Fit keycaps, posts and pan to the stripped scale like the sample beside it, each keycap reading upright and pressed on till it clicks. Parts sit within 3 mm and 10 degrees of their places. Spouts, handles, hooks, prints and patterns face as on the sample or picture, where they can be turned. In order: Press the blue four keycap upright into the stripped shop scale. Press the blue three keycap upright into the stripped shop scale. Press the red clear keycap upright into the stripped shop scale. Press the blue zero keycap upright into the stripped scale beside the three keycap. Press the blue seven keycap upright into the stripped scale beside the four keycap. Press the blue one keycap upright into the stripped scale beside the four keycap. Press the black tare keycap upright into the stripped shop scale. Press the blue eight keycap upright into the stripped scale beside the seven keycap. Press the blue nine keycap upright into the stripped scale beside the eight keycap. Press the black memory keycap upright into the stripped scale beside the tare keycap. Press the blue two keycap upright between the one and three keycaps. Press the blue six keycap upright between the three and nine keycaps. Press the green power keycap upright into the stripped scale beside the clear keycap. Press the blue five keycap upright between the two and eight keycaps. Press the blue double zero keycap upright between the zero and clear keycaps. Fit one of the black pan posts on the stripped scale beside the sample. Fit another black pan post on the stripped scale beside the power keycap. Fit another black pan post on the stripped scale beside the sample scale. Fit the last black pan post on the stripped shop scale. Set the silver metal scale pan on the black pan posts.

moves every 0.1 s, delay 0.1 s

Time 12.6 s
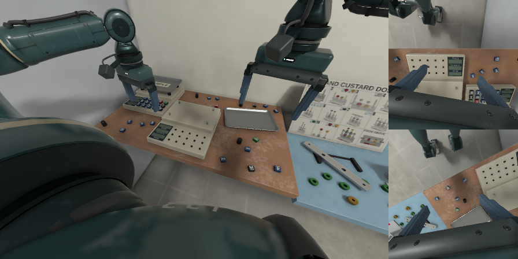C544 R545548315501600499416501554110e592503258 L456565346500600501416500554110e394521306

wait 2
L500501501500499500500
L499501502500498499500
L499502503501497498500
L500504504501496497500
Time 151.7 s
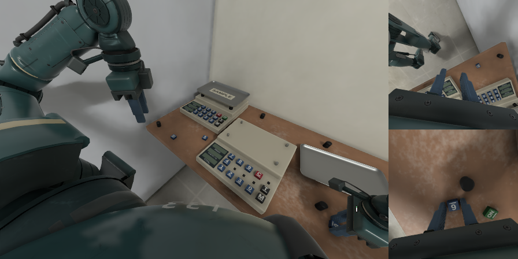C544 R608624269500600500566500575032e629550199 L465557320500600500493500600032e398535315

hold
hold
hold
hold
R497494500500499500500
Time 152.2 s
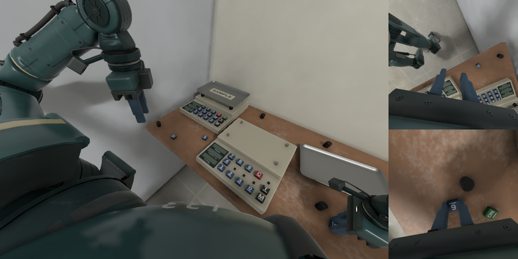C544 R608624269500600500566500575022e629550199 L465557320500600500493500600032e398535315

R492488500500496500500
R477484500500488500500
R460482500500479500500
R448481504500472500500
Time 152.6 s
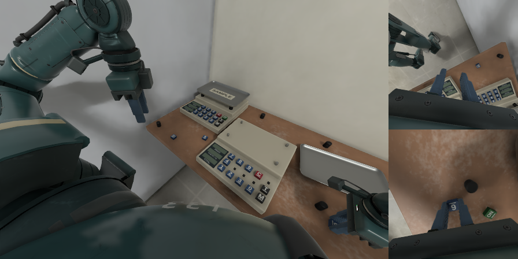C544 R598617269500600500551500586022e629548202 L465557320500600500493500600032e398535315

R443482509500467500500e498496539
R444484515499465500500e494495551
R447485520499465500500e489497556
R450487526500466501500e484498556
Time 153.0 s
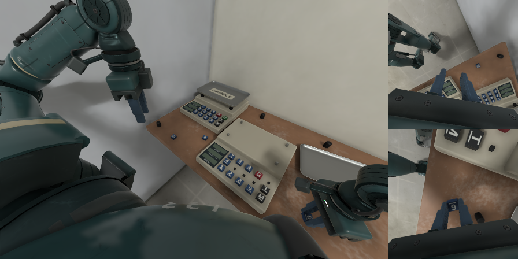C544 R576610274501600500507500600022e627547223 L465557320500600500493500600032e398535315

R453489532500466501500e478497557
R457491539500465500500e473497556
R461494544501466500500e469496552
R467499544501469501500
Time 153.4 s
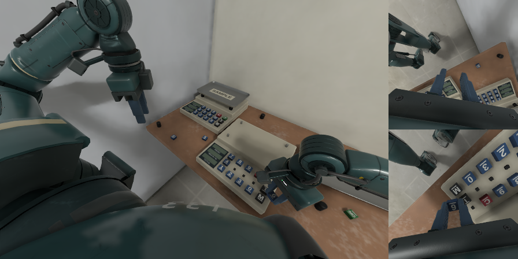C544 R554606291500600499450501587022e615545248 L465557320500600500493500600032e398535315

R475504540501474501500
R485509528501483500500
R493511515500491500500
R498507505
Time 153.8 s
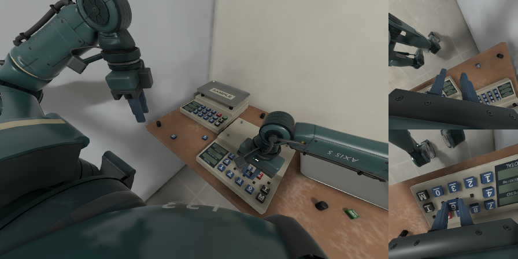C544 R546608304500600499428501569022e605547258 L465557320500600500493500600032e398535315

R500503501
hold
hold
hold
